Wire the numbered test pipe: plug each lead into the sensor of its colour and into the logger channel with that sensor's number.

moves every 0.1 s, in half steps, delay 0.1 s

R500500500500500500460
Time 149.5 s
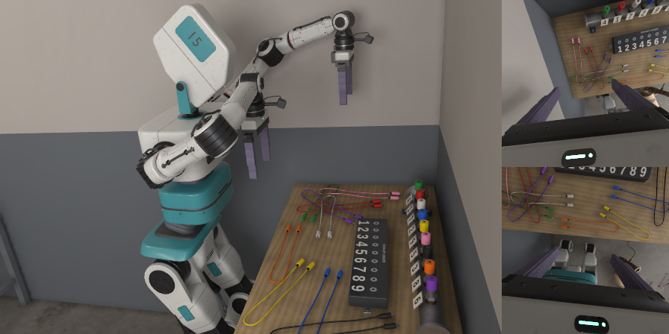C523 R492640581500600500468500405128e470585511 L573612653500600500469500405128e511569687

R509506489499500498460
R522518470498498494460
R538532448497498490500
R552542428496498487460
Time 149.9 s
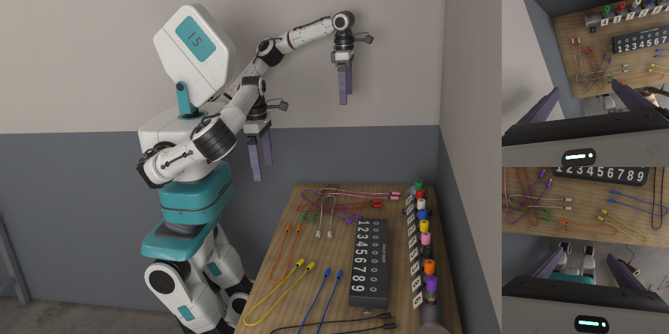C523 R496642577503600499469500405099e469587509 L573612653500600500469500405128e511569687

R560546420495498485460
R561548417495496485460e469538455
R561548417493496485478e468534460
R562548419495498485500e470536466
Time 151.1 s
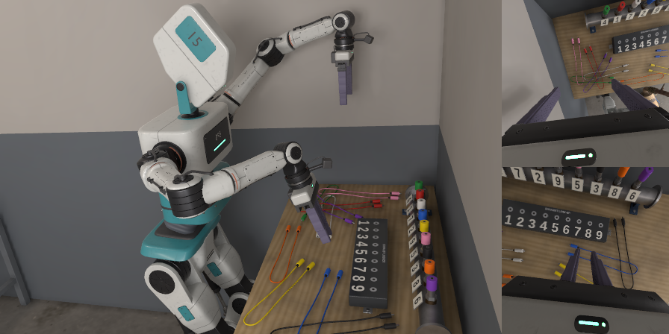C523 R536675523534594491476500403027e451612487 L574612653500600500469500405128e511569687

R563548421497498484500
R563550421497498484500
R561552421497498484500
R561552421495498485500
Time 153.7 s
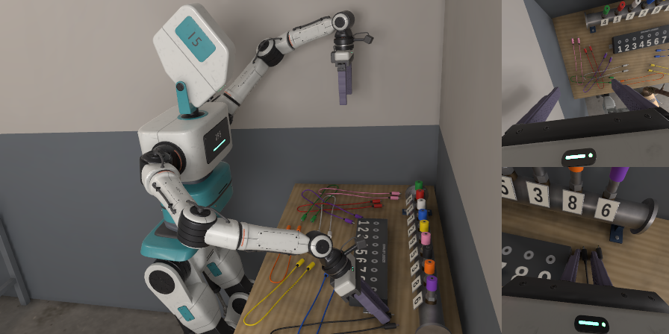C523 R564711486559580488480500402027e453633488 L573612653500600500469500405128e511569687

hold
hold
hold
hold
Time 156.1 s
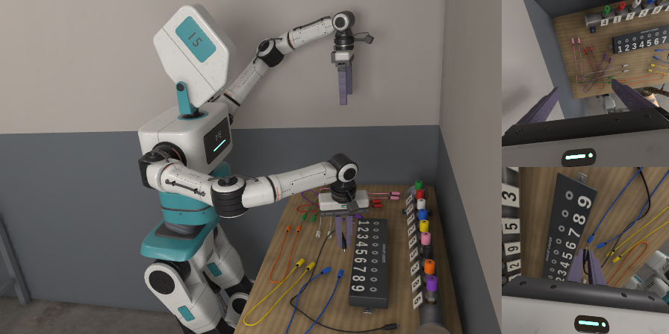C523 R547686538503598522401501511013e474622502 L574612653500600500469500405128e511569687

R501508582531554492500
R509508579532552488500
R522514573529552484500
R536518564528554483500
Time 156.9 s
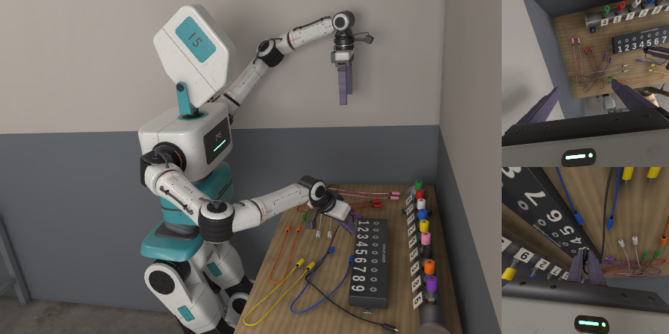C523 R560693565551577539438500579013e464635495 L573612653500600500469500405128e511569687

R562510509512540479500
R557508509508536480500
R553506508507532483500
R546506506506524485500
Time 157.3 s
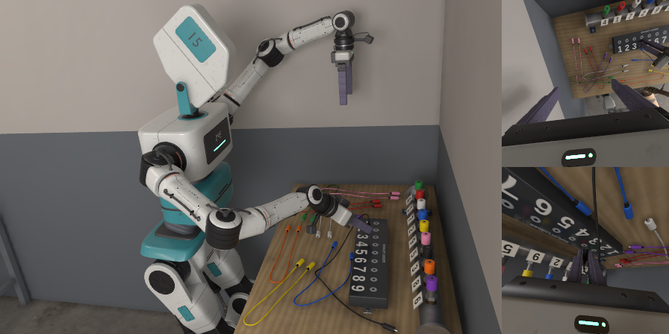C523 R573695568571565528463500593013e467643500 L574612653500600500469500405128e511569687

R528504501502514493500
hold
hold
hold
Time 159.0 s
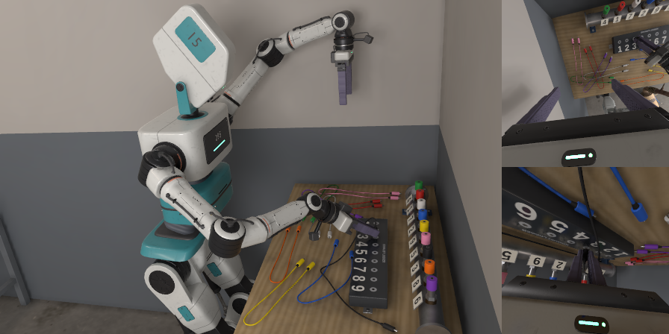C523 R578699569578558523471501596013e468652505 L573612653500600500469500405128e511569687

R496542499
R495542497
R497536499
R497520499e509486501
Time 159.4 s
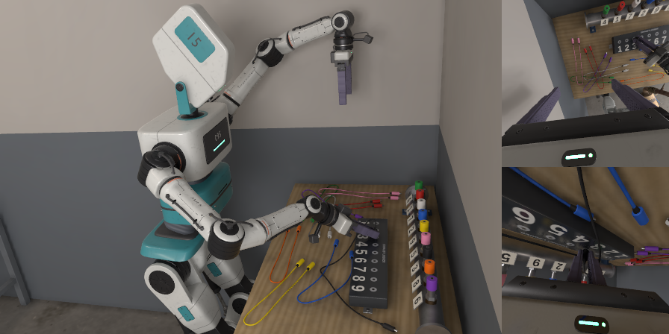C523 R578701569579557523471501596013e467654506 L573612653500600500469500405128e511569687

R497506499e510480499
R497504499e506488500
R497502499e503496501
hold
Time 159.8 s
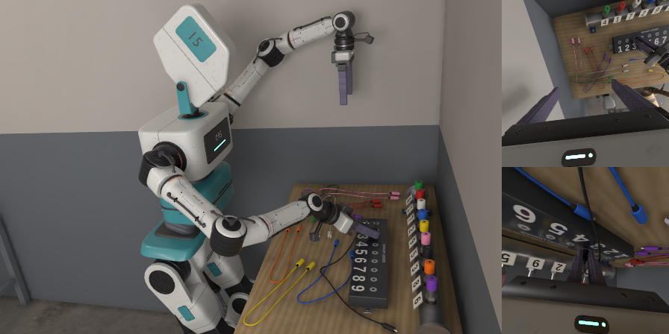C523 R578701569577560523471500596013e468652505 L574612653500600500469500405128e511569687

hold
R497502499501500502514
hold
hold
hold
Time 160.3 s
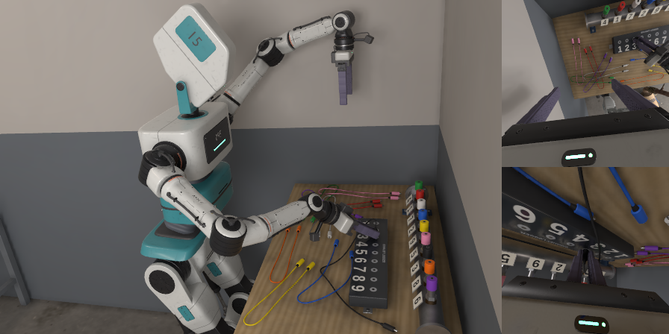C523 R578701569577560523471500596013e468651506 L574612653500600500469500405128e511569687

hold
hold
R489494497
R477488495
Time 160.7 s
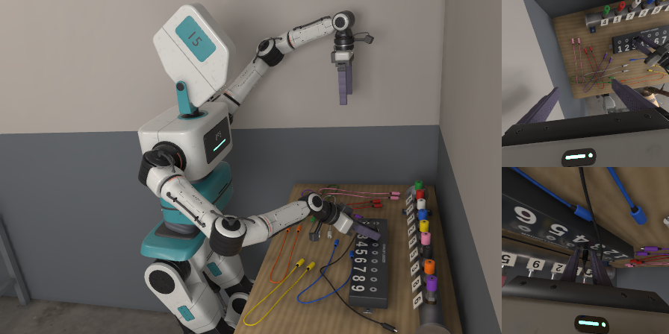C523 R577701568576560523471500596027e468651505 L574612653500600500469500405128e511569687

R474486492
R474486492
R472486497499490503500
R471488501499480503500
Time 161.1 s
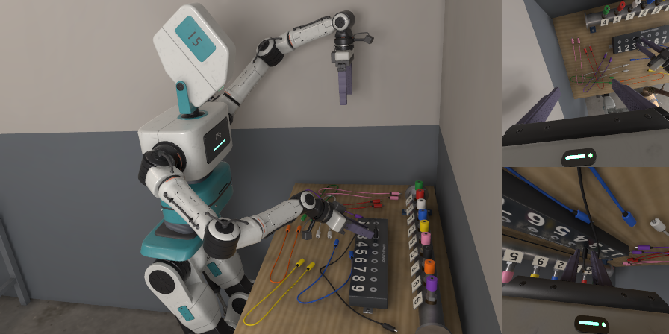C523 R571698567576560524470500595027e465651502 L573612653500600500469500405128e511569687

R470488504499472504500
R466492507497468505500
R468490510497466505500
R466494513497466505500
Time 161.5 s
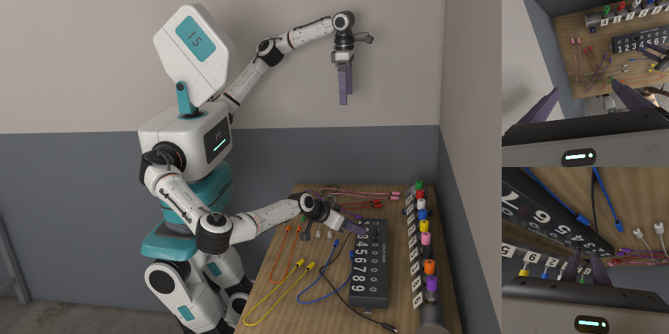C523 R564695568568563538451500587027e461643496 L573612653500600500469500405128e511569687

R466496513497466505500e498460488
R465500516497466505500e499470492
R468502517497466503500
R467506521497464503500
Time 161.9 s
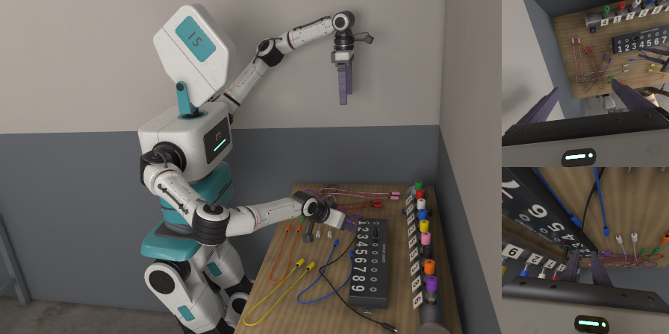C523 R557695571554566552430500572027e461635493 L573612653500600500469500405128e511569687

R468508523497464503500
R469514521495466504500
R474520517495466504500
R479524513497466503500
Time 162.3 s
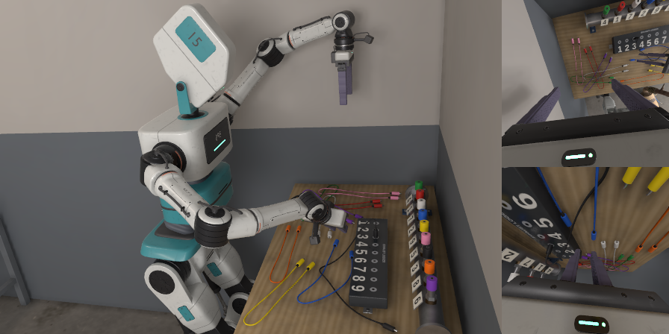C523 R550697575537569562414500551027e462637494 L573612653500600500469500405128e511569687

R486528509498470501500
R491530505498476501500
R496518501498486501500
hold
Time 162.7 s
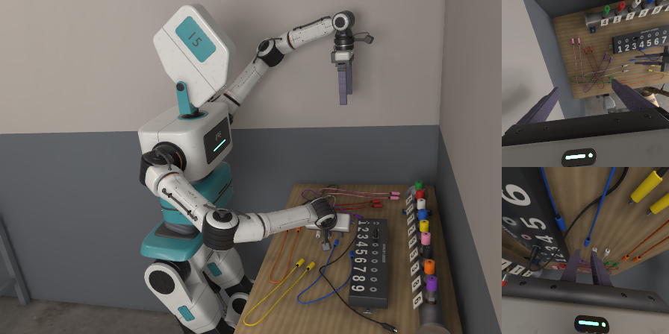C523 R547703577523570567405500533027e465642498 L574612653500600500469500405128e511569687

R500500500
hold
R500502500500502500500
R500518500498510501500
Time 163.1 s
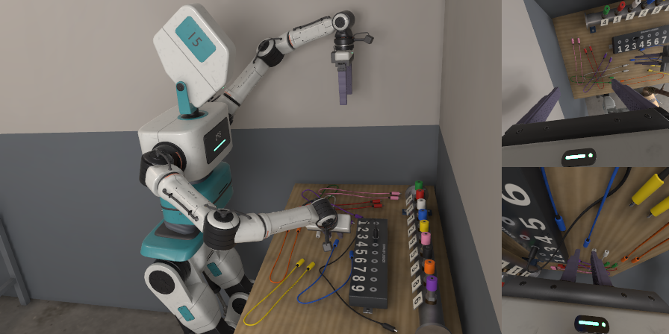C523 R547703577523570567405500532027e466643499 L573612653500600500469500405128e511569687

R500532500498518501500
R500532500499514498500
R499528498
R499520498
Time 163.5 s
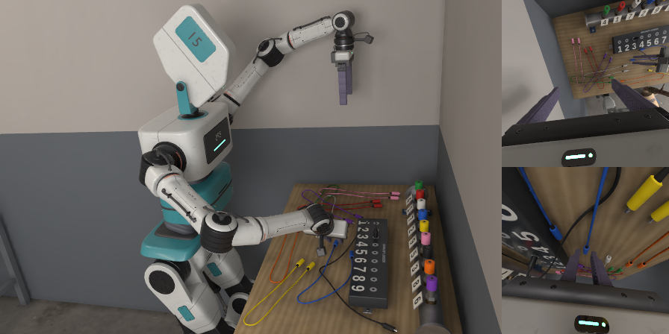C523 R547709577529571564409501540027e464644498 L573612653500600500469500405128e511569687

R500510500
hold
hold
R500504500501500502474
hold
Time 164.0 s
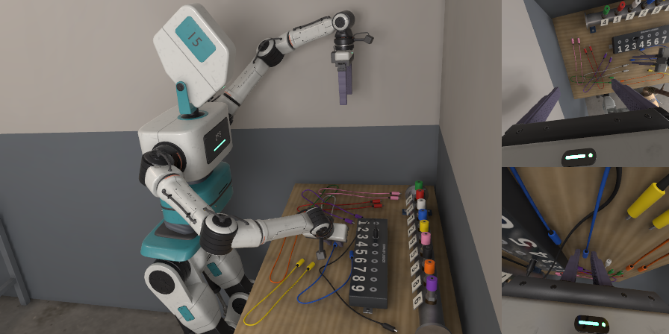C523 R547711577529571564409501541027e464645498 L573612653500600500469500405128e511569687

hold
hold
hold
hold
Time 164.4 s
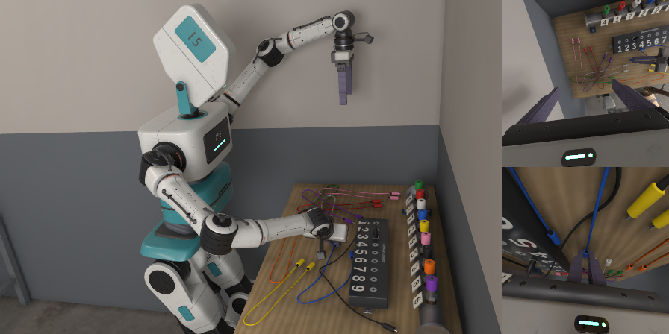C523 R547711577529570565409500540012e464645498 L573612653500600500469500405128e511569687

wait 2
R500494500
R500484500498498501500
R500478500494492502500
R498478501489486504500
R497478499481478506500
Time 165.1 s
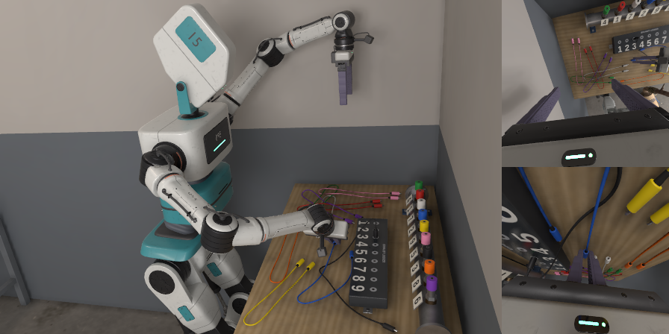C523 R547708577526572564408500538012e465643498 L573612653500600500469500405128e511569687

R496478499473470507500
R498474501466464507500
R502472499462460506500
R505472503459456505500
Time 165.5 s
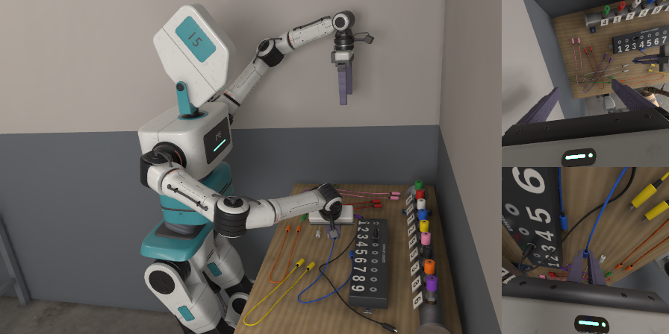C523 R546703577510584553402501517012e475635505 L573612653500600500469500405128e511569687

R510474505458456501500
R517480507459458497500
R522484510460458492500
R525488511460456488500
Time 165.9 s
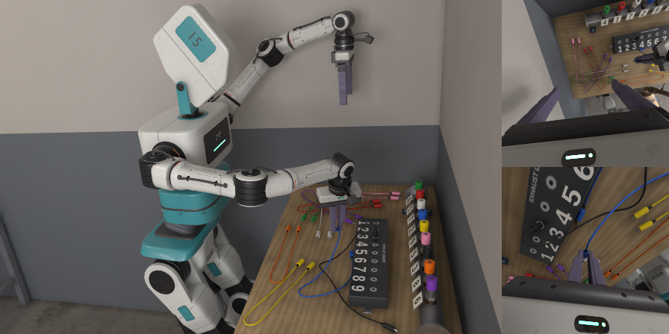C523 R549697578496597526401500484012e487625522 L574612653500600500469500405128e511569687

R529490512462456485500
R535494510463456483500
R539496509464458480500
R542496505467458477500
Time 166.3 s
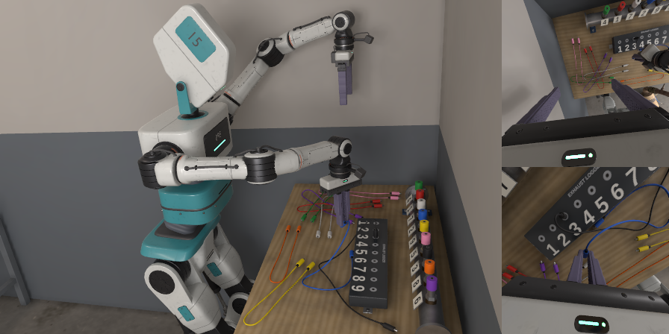C523 R555695580503600496412500452012e494619538 L573612653500600500469500405128e511569687

R545496502469456474500e504476530
R548500499472456471500
R548500499475456468500
R547502497477456468500
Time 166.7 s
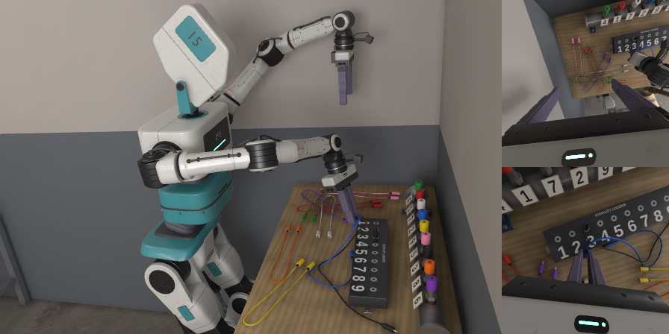C523 R565695580526593476433500426012e495614546 L573612653500600500469500405128e511569687

R549500495479458467500
R543500497484462470500
R535500497489468474500
R528502497493476479500
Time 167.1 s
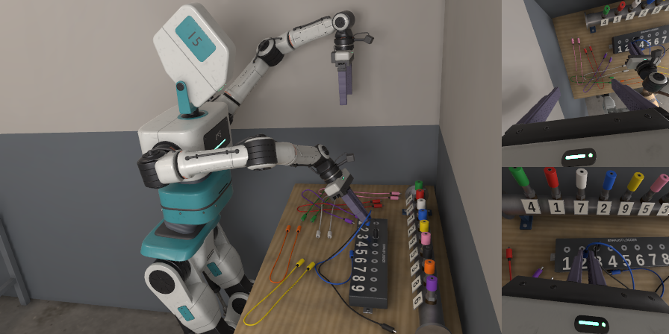C523 R575695580556579475460500408012e494612543 L573612653500600500469500405128e511569687

R524502496495482485500
R515502499497490490500
hold
hold
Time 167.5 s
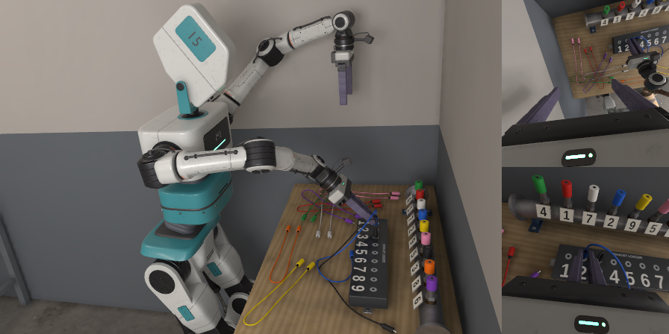C523 R580695579568571481473500404012e493612540 L574612653500600500469500405128e511569687

hold
R498508501
R498516501
R498518501
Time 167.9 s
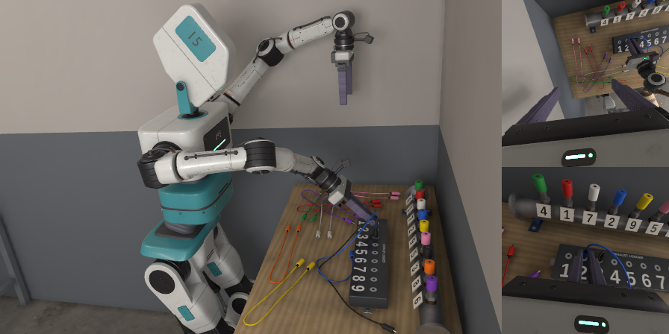C523 R580697579568571481473500404012e494613540 L573612653500600500469500405128e511569687

R500516500
R500516500
R498518501
hold
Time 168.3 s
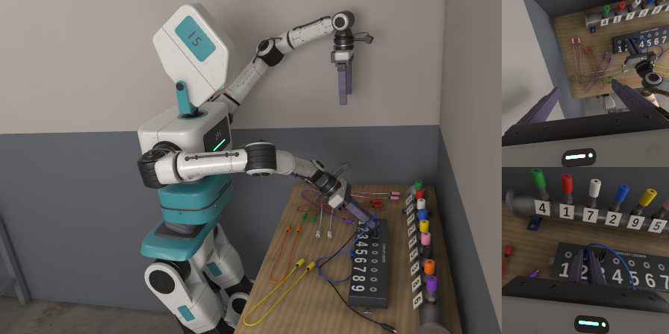C523 R580699579569570481473500404012e494615540 L573612653500600500469500405128e511569687

hold
R498520501
R498526501
R498532501
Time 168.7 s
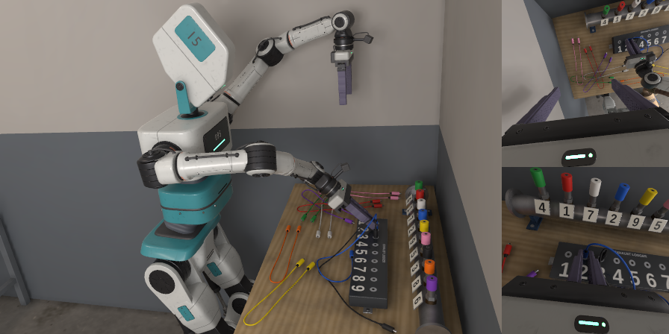C523 R580700579569569481473500404012e494616541 L573612653500600500469500405128e511569687

R498534501
hold
hold
R498518501
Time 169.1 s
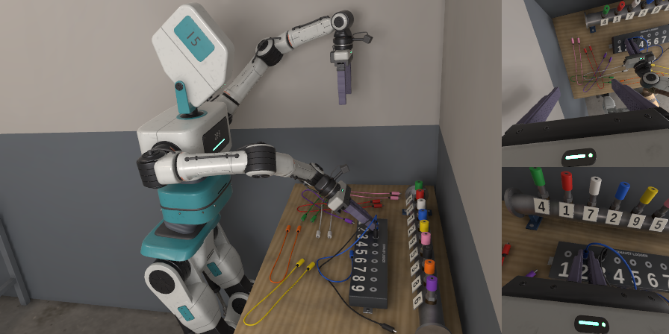C523 R580701579570568480473500404012e494617541 L573612653500600500469500405128e511569687

R498506501
R498504501
hold
hold
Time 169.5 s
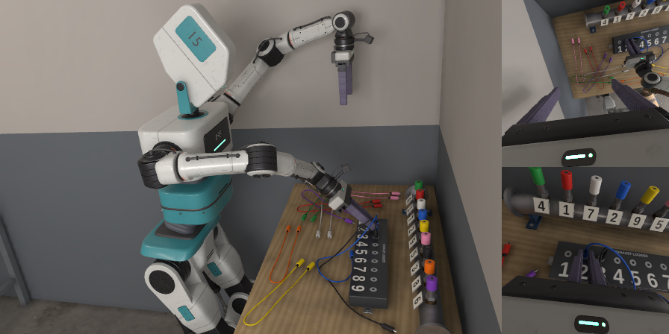C523 R581700579569570481473500404012e494616541 L574612653500600500469500405128e511569687

hold
R498504501501500502515
hold
hold
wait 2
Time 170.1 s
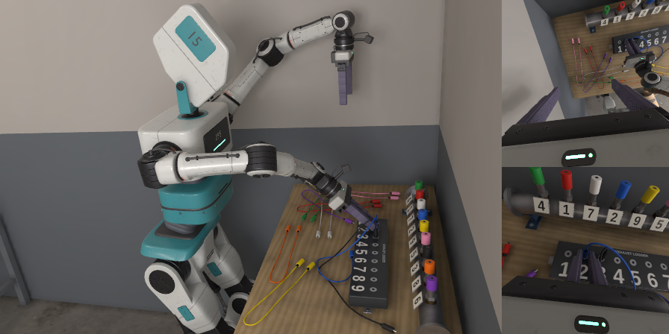C523 R580701579569570481473500404026e494616541 L573612653500600500469500405128e511569687

hold
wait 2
R490492501
R480484504
R476482504
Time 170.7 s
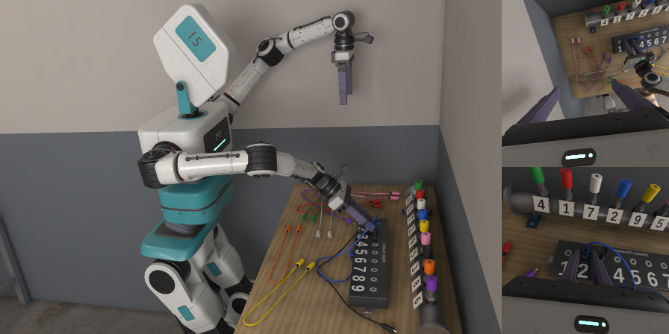C523 R579700580568571481473500404027e494616540 L574612653500600500469500405128e511569687

R476482497501502502500
R471484488502514506500
R467486481503528510500
R462488473507544515500
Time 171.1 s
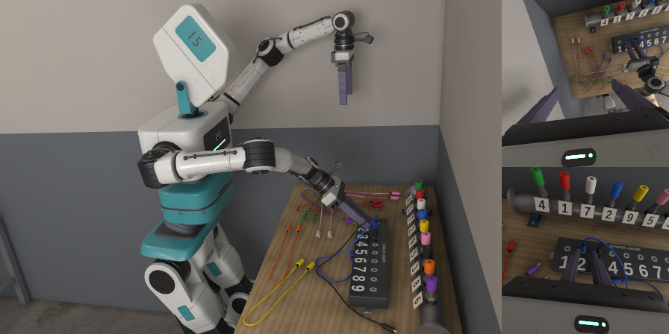C523 R574696579566572479469500405027e493612538 L573612653500600500469500405128e511569687

R459490463510554518500
R459494457512558517500
R462498454511558515500
R464500455513558515500
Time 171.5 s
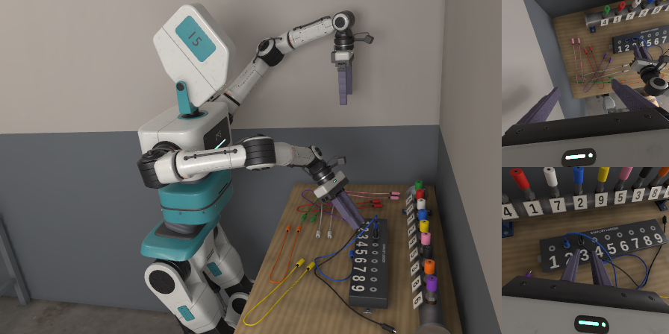C523 R565694571546581463436501423027e493611540 L573612653500600500469500405128e511569687

R465500457517558513500
R469500455518558511500
R471502455518558509500
R471504457519558506500
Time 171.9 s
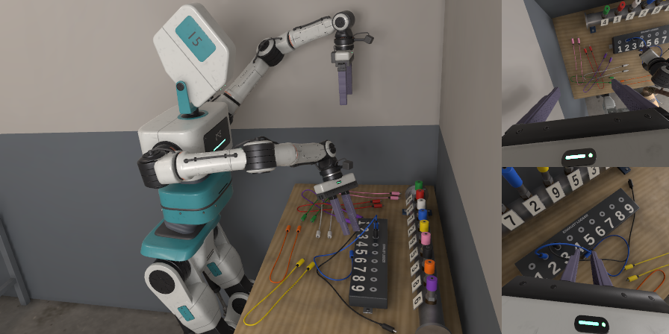C523 R557694561519589459409500458027e493613538 L573612653500600500469500405128e511569687

R474502458520558502500
R476502457521558500500
R476504459521558500500
R479506461520558498500
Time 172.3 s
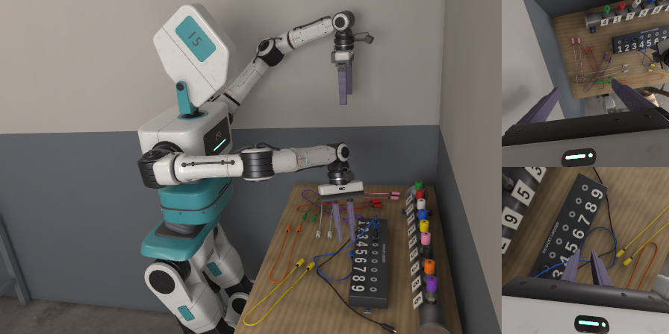C523 R551695552500595469400501502027e491615530 L573612653500600500469500405128e511569687

R481506460520558496500
R483504459519556494500
R483506459518556490500
R483508461517558488500
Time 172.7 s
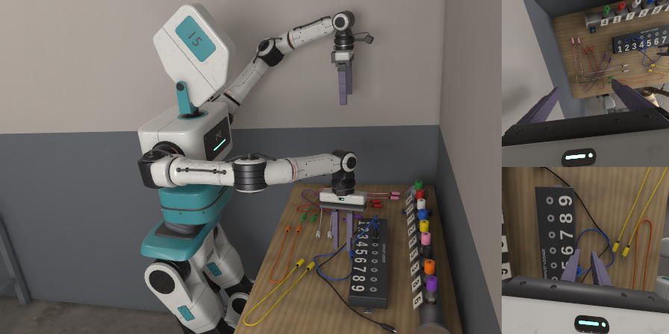C523 R547696543493599486411500545027e486617518 L574612653500600500469500405128e511569687

R485510461517558486500
R489512459514558485500
R489514459512556486500
R491518465510552484500e454500454
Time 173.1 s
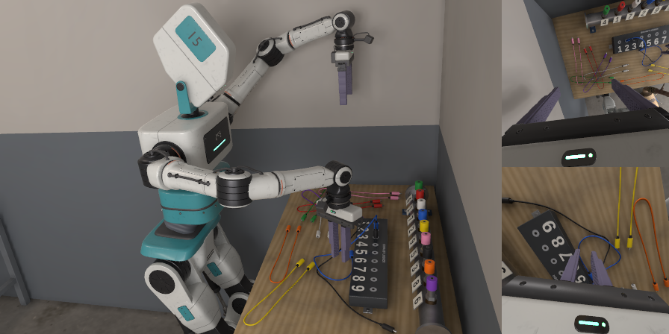C523 R544698534501600500439501579027e475619504 L573612653500600500469500405128e511569687

R493522473506544485500e461504464
R497524484505534490500e474512477
R499526492504524492500e486512488
R501518496501514496500
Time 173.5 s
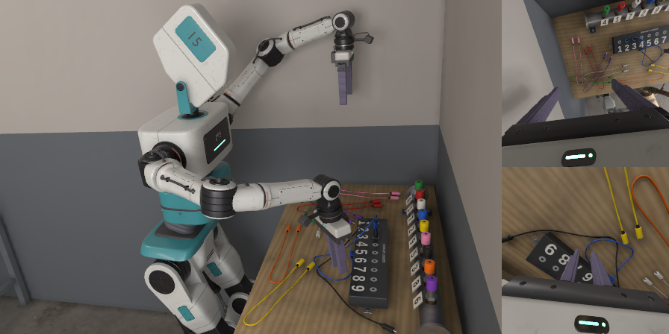C523 R542702528511599504469500595027e467621496 L573612653500600500469500405128e511569687

hold
hold
R499516504
R499532509
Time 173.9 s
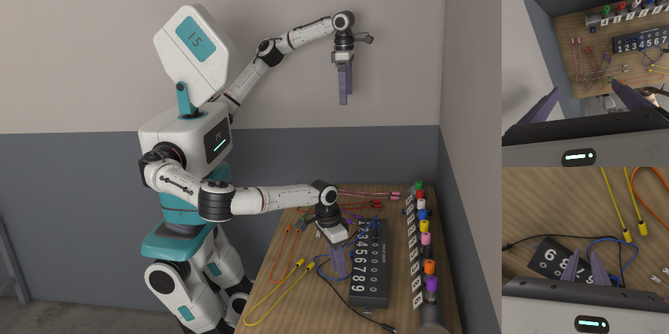C523 R542705528514599503475500597027e466621495 L573612653500600500469500405128e511569687

R498534507
R499526503
R500518500
R500512500
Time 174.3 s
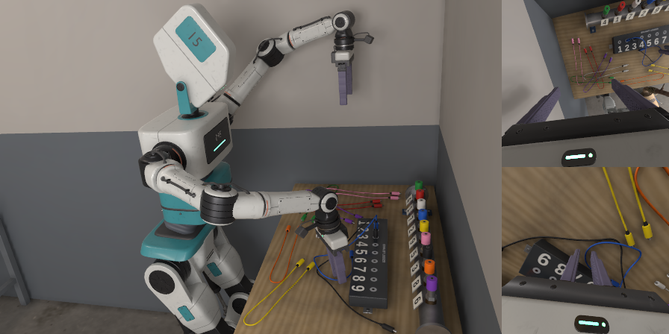C523 R542711529514599503475500597027e467624496 L574612653500600500469500405128e511569687

hold
hold
R500502500500500500473
hold
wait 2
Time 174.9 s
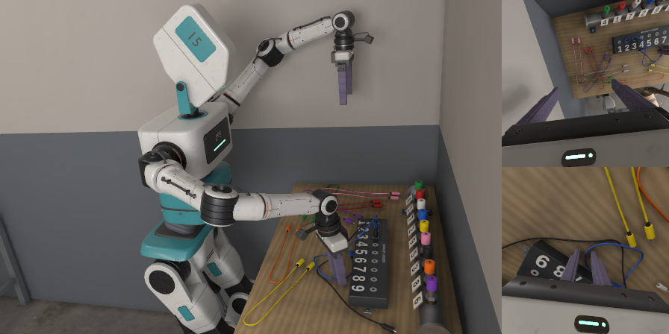C523 R542712529514599503475500597027e467625496 L573612653500600500469500405128e511569687

hold
hold
hold
hold
R494488494
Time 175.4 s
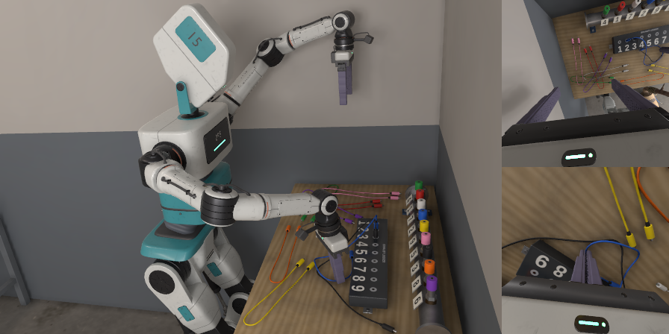C523 R542712529514599503475500597003e467625496 L573612653500600500469500405128e511569687

R484476484
R472476473
R464486466
R460492460
